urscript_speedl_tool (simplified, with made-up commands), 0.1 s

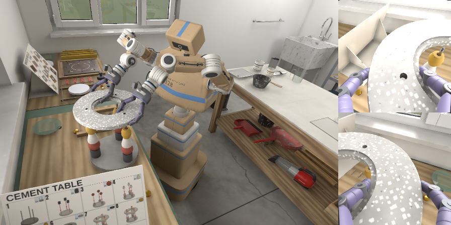R -300 532 826, -56 58 -60, -73 0 68, 76, tips 0 -46 146, 0 47 146. L -142 533 681, -56 58 -60, -73 0 68, 77, tips 0 47 146, 0 -46 147. Base. Camera 1634, 5 59 81, 100 -8 0

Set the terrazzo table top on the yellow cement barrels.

right: speedl(in_tool([-0.054, -0.010, 0.038, 0.03, -0.06, -0.01]), a=5)
right: rq_move(131)
right: set_thumb([0.000, 0.000, 0.000])
right: set_index([0.000, 0.000, 0.000])
left: speedl(in_tool([-0.054, -0.010, 0.033, 0.00, 0.00, 0.00]), a=5)
left: rq_move(129)
left: set_thumb([0.000, 0.000, 0.000])
left: set_index([0.000, 0.000, 0.000])
set_base([0.000, 0.000, 0.00])
